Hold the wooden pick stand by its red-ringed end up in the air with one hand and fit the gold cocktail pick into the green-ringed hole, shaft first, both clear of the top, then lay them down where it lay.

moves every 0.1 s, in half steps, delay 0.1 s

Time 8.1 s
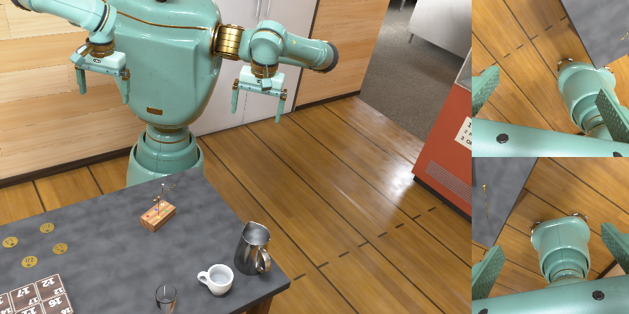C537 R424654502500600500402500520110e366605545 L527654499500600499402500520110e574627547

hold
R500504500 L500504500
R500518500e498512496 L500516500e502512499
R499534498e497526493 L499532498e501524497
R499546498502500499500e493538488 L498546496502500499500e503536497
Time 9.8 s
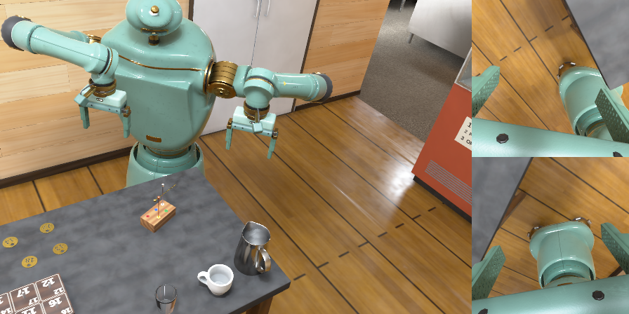C537 R424682502500600499402501520110e360631537 L527683497501600501402500521110e576651545

hold
hold
L482502488
L459500473502502499500e476478462
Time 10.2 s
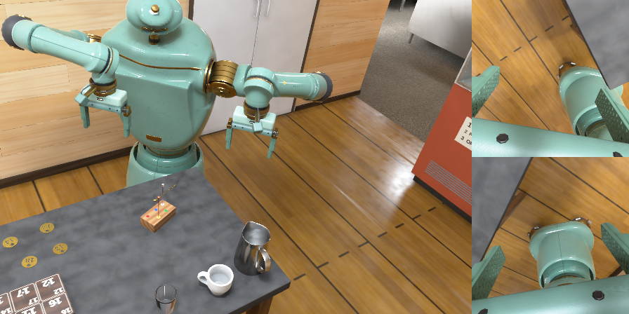C537 R424682502500600500402500520110e361630537 L526683497500600501402500520110e576650545

R498500501 L440500459e463478441
L428504451502502499500e454476434
L420504446502504499500
L413504440502506499468
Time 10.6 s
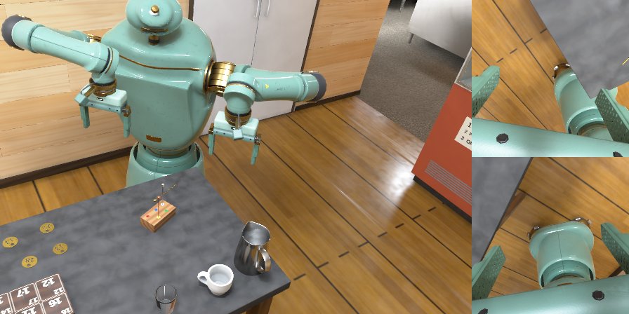C537 R424682502500600500402500520110e361630537 L513683488502600503402501522110e568645533

L410504437502506499500
L412506438504508498500
L412510438504510500500
L412512437504510498500
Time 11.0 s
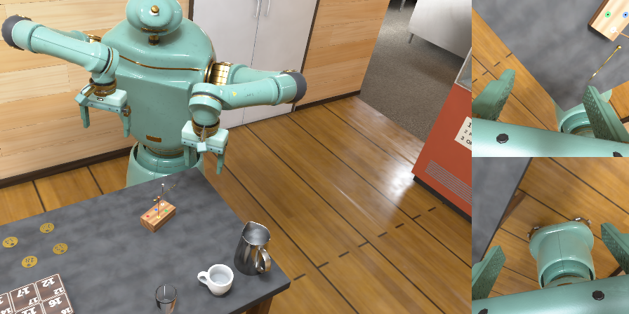C537 R424682502500600500402500520110e361630537 L494684474504600507404502528078e550638518

L414514438507512497500
L415518440509514496500
L422528441509518496500
L431536446511520495500
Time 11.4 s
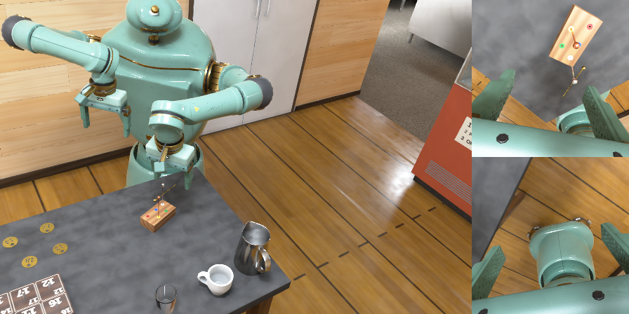C537 R424682502500600500402500520110e361630537 L475688461508599514407502537078e525639505

L449542458514520497500
L465548473514520497500
L481548486510516498500
L491544495506510498500
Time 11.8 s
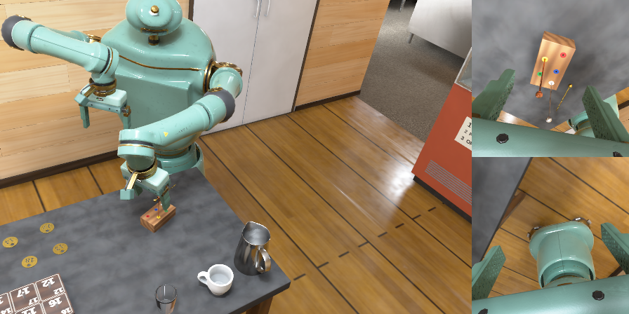C537 R424682502500600500402500520110e361630537 L465698453513596523414500550078e501649500

L499526498502506499500
hold
L501498502
hold
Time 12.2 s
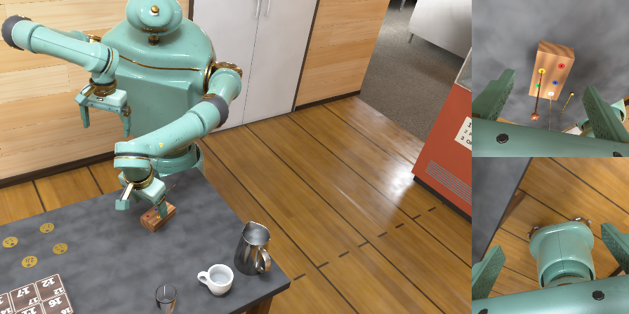C537 R424682502500600500402500520110e361630537 L464702452514596524416499554078e497653499

L501502502
L500518504501500497500
L500534506505500496500
L500540506507500495500
